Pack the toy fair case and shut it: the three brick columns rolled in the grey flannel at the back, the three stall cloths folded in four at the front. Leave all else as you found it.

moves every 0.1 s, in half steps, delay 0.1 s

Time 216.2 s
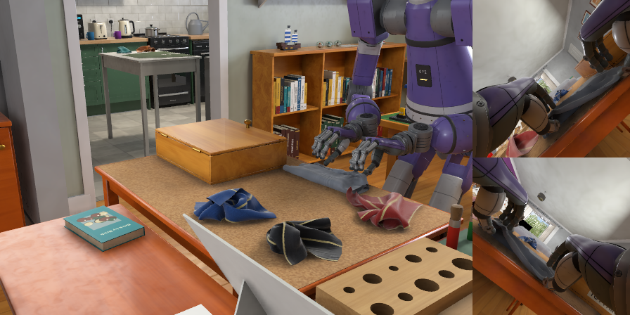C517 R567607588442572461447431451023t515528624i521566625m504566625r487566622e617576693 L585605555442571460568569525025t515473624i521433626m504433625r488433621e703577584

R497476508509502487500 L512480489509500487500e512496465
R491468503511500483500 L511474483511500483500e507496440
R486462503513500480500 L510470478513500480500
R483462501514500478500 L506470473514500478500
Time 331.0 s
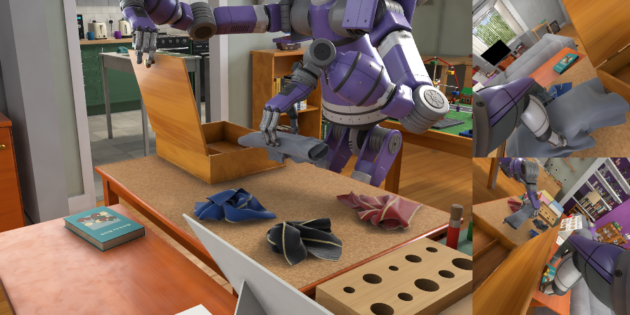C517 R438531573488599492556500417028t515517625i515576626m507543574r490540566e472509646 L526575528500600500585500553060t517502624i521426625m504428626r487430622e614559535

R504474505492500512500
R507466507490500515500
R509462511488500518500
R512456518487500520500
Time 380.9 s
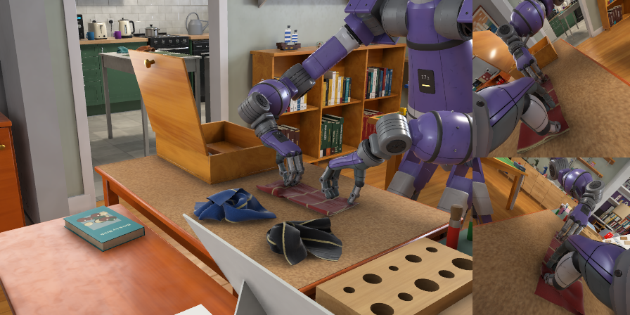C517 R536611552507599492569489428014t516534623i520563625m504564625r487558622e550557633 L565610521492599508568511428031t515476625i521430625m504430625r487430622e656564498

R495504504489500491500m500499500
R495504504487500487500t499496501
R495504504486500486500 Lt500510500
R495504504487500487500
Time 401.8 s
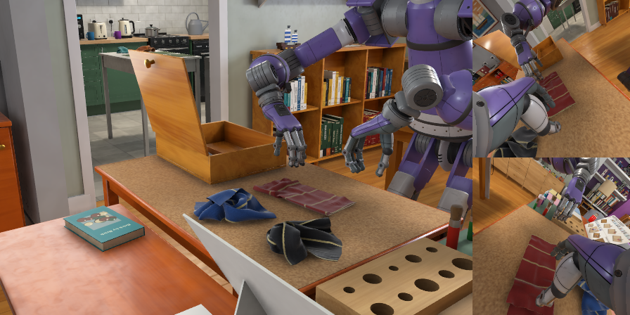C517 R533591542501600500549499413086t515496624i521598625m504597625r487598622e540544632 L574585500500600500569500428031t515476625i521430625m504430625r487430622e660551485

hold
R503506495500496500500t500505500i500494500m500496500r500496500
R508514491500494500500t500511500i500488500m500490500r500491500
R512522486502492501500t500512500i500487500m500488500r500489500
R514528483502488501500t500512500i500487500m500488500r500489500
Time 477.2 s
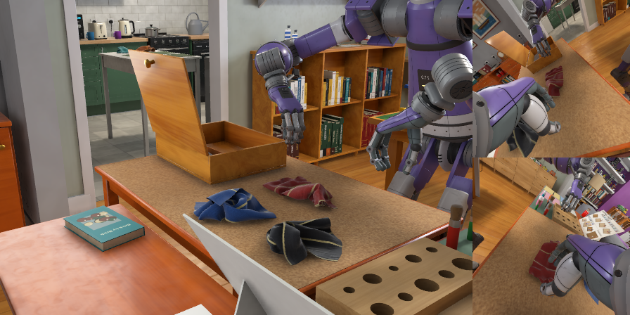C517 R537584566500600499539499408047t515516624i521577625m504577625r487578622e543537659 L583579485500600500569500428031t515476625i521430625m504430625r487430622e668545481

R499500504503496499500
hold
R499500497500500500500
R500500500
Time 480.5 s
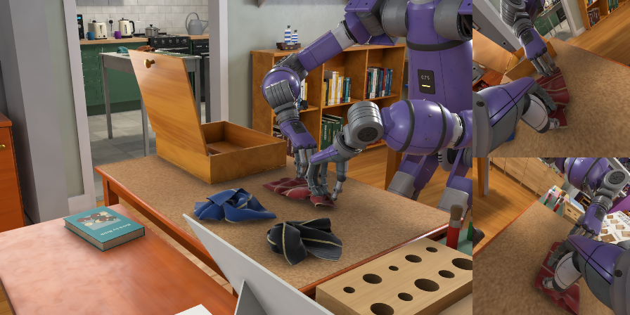C517 R545607553500600500544500410025t515527625i521568625m504567626r487568622e546549645 L555607514500600501556501417019t515470625i521436625m504437626r487436622e639559497

R500522500 L499522502
R500518500 L500518500
R500512500 L500514500
R500508500 L500510500
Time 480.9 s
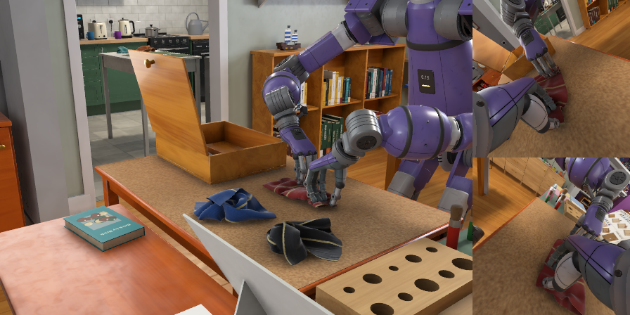C517 R545610553500600500544500410025t515527625i521568625m504567626r487568622e547551645 L555610514500600501556501417018t515470625i521437625m504437625r487436621e638560498

R500506500 L502508501m500499500
hold
Li500499500m500498501
Ri501500500 Lm500497501
Rm500501500 Lm500497502
hold
R500504500 Li500498501
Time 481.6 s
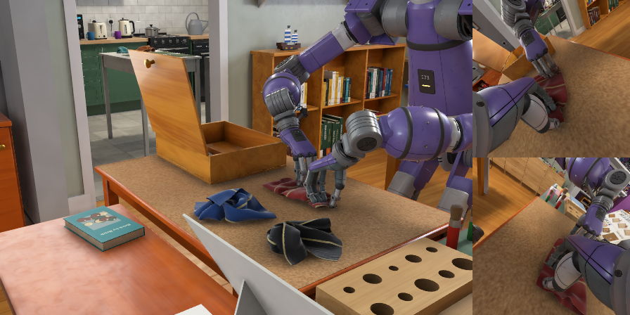C517 R545611553500600500544500410025t515526625i521567625m504567625r487568622e547551645 L555610514499600501556501417018t515470625i521437626m504437625r487436621e638560498

Lm500497502
R500506500
Rm500501500 Lm500496502
hold
L500506500
Lm499496502
Rt501500499i500501501 Li500498500
hold
Lm500495502
Ri500502500
Rt500501500i500498500m500498500r500496500 Lt500496500i500502500m500500501r500503500
Rt499503501i500495500m500495500r500494500 Lt500494500i500504500m500504501r500505500
Ri500496500 Li500504500m500504500
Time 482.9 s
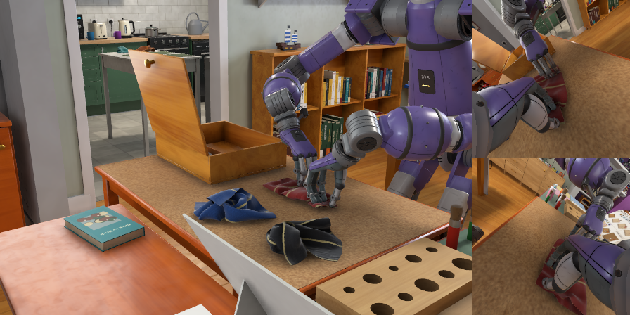C517 R546611553500600499544499410023t515527624i521565626m504566625r487565622e547551645 L554610515499600501556501417015t515468625i521438625m504438625r487438622e638560498

Rt500503500i500495500m500495500r500494500 Lt500494500i500505500m500505500r500505500
Rt500505500i500494500m500495500r500494500 Lt500494500i500505500m500505500r500505500
Rt500505500m500495500r500494500 Lt500494499i500505500m500505500r500505500
Rt500505500i500494500m500495500r500494500 Lt500493499i500506500m500505500r500505500
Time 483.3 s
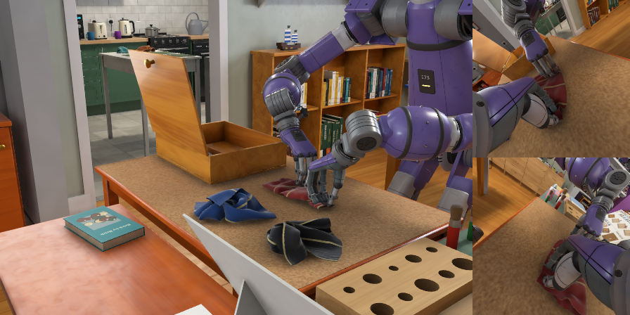C517 R546611553500600499544499410013t515532625i521560626m504560625r487558622e547551645 L554610515499600501556501417005t515463625i521442626m504443625r487445622e638560498

R499506502t500505500i500493500m500495500r500494500 Lt500492499i500506500m500505500r500505500
Rt500505500i500493500m500495500r500494500 L502506497i500507500m500505500r500505500
Rt500505500i500492499m500495500r500494499 Li500508499m501500500r500505500
R498506503t500506500i500491498m500495500r500494499 Lt500497499m500501500r500504500
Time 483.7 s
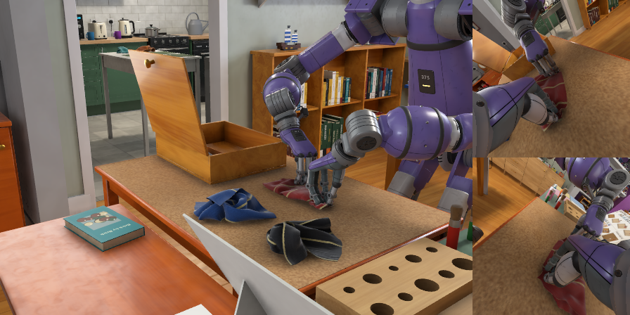C517 R546611553500600499544499410002t515537625i521554627m504554625r487551622e547551645 L554610515499600501556501417000t515460626i522446627m504446626r487450622e638560498

Rt500506500m500495500 Lt501486495i499510496m501505498
Rt500508500i499497499m500494500 L501506498t502475489i498514494m500508497
Rt500507499i499497499m500497500 Lt504467485i498518492m501510496
Rt501515495i499491497m500497498
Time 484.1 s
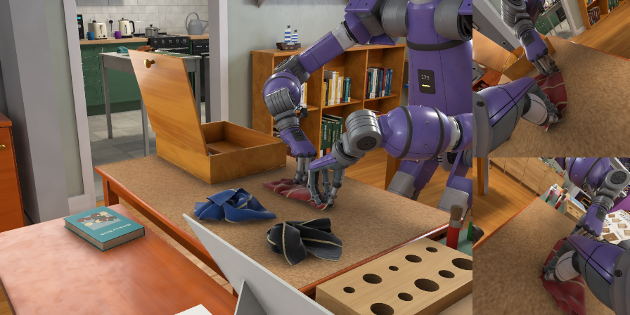C517 R545611553500600500544500410000t515540626i521549625m504549626r487547621e547551645 L554610515499600501556501417000t515461625i520448626m504447625r487453622e638560498

R500506500t503525490i499486494m501492496 Lt504467485
Rt504534485i498482491m501490495 Li500519491
Rt505532486
hold
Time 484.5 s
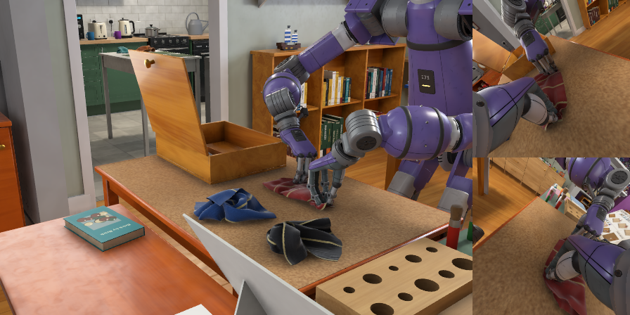C517 R546611553500600500544500410000t512544625i520549625m503547625r487547621e547551645 L554610515499600501556501417000t516460625i522447626m505447625r487453622e638560498

hold
hold
L502506501i496518492
L502506501
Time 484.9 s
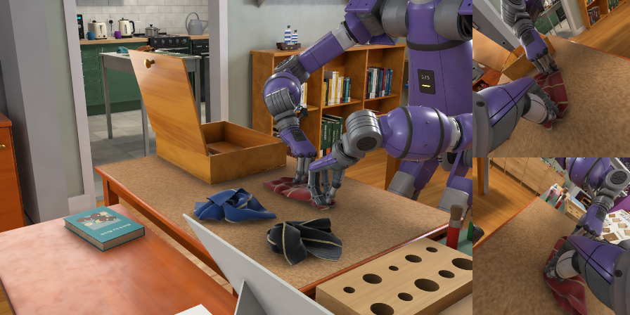C517 R546611553500600500544500410000t512545625i521548625m503548625r487547621e547551645 L555610514499600501556501417000t514453623i524448626m505451624r487453622e638560498

hold
hold
R500506500
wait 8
R500498500 L502500501
R498490499 L503492502
R498478499 L504480501
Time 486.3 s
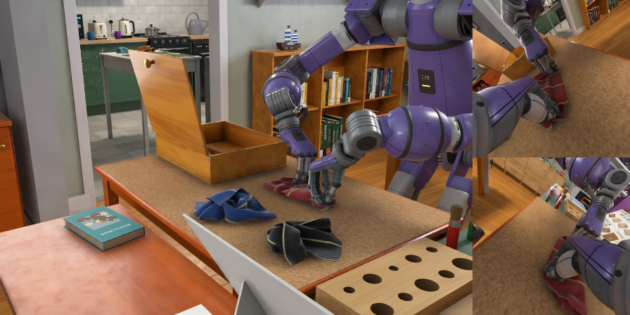C517 R546610553500600500544500410000t512546624i521549625m503548626r487547621e546551645 L555610515500600501556501417000t515449622i523452625m505451624r487453622e639560498

R499468497 L506472502t503480489
R501464496 L508468503
R502464494500498500500 L510468507
R501468491500496500500 L513468509
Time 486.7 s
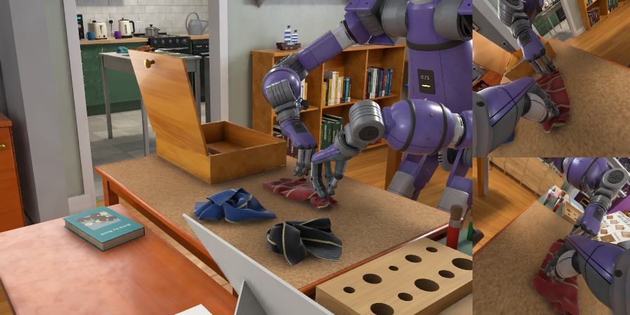C517 R546603553500600500545500411000t512547624i521549625m503548626r487547621e545548645 L556603515500600500557501418000t515448621i523452625m505450624r487453622e640559496

R502472489501494498500t503498501i500499500m501501500r500502500 L518470509
R502470487501494498500t503497500i500501500m501503499r500504500 L518472509t503487493i496510495m500503498r500496500
R502472487500494500500 L518474509
R502478489 L514478507t503486493i497511495m500504498
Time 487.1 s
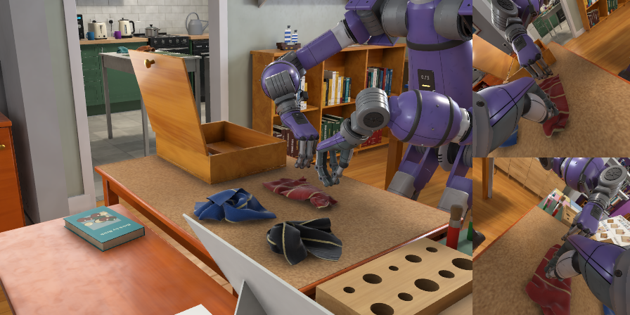C517 R546597550500600500548500412000t514543625i521551626m503550625r487550621e543547642 L560597517500600500557501418000t513448621i521451625m504450624r487450622e643558494

R502484494500496500500t502508497i499495498m501498499 L510482507t503489494i500510496m500503499
R502492497t502505499i499497499m501499500 L505490503t502497498i501505499m500501501
Rt502505499 Lt500506501i500500501m499498502
Rt501503499i500498499m500499500 Lt499506501
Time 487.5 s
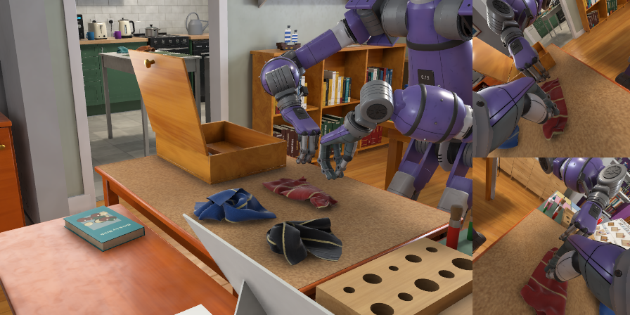C517 R546595549500600500550500413000t514543625i521552626m504551625r487551621e543546641 L561595518500600501556501417000t514449621i524451625m503450624r487449622e645558493

R500500500 Lt499507501i500499501
Rt501502498i500498499 Lt499505500
Rt501503498 Lt499504500
hold
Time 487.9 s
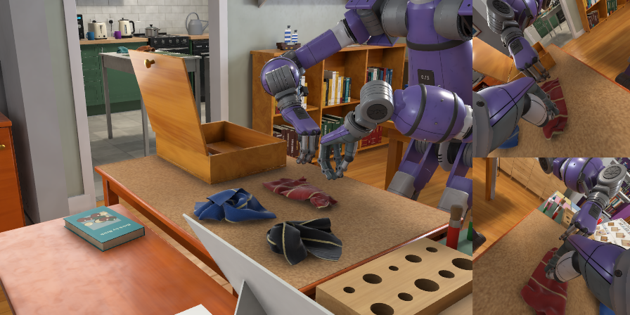C517 R546595549500600500550500413000t514543624i521551625m504550625r487551621e543546641 L561595518500600501556501417000t514451620i524451625m503451624r487449622e645558493

Rt501504499 Lt498504501
R500502500t501502500i500499500m500501500r500502501 L499502502500502500500t498506501i501496501m499495502r500498500
R501506503t501493500i500508501m500509500r500510501 L497506501500504500500t498515502i502489503m499488503r500491500
R502510504t501483500i501516501m500520502r500513500 L493510500500508500500t497525502i501479504m498481503r500486500
R501514506t501480500i501518501m500514500r500517500 L489514498500510500500t499524502i500484501m499485500r500483500
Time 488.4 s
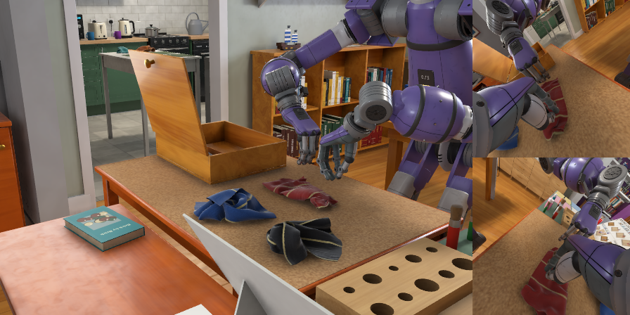C517 R546596550500600500550500413006t514537624i521558626m504559626r487558622e543546642 L561596518500600501554501416009t512464622i525440628m502440627r487441622e643558493

R503516507498502499500t500485500i500514499m500512499 L488516499500512500500t501515501i499487499m501488499
R503518507t500493500m500505499r501508500 L489516498498512499500t502506501i499493499m500494499r500494500
R503516507i499502499 L489516498498512499500i498497499m502497500r500497500
R503516507t501500500 L488516499499512502500t501500501
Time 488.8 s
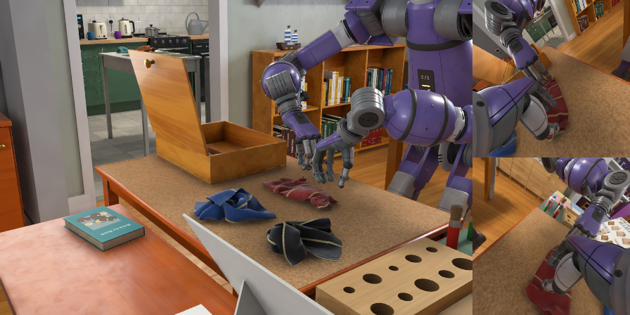C517 R547599551500600499549499413033t515522624i521571625m504570625r488571622e544548643 L558599518500600500547500412035t513478623i524428627m502429626r487430622e639558495

R503518507500502500500 L488518499500512500500t501499501
R504518505 L488516499500510500500t501499501i499500499m501501500
R501518506 L489516498i499500499
R501518506 L491518499
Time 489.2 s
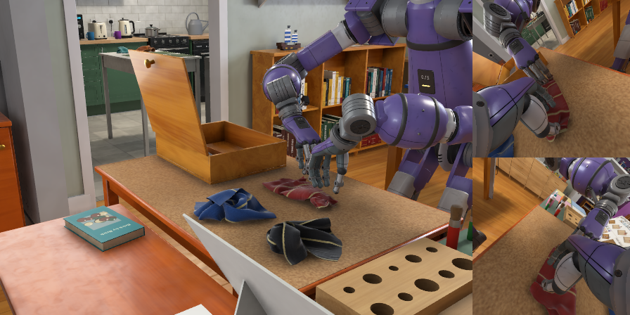C517 R547603552500600499548499412033t515523624i521571625m504571625r488571622e545549644 L556603517500600500541500409034t514478624i522429626m504429626r487429622e635557496

R499516504 L493516500t501499500i499501499m500500499
R501512503 L494512501i499501500
R500508500 L497508501
R500504500
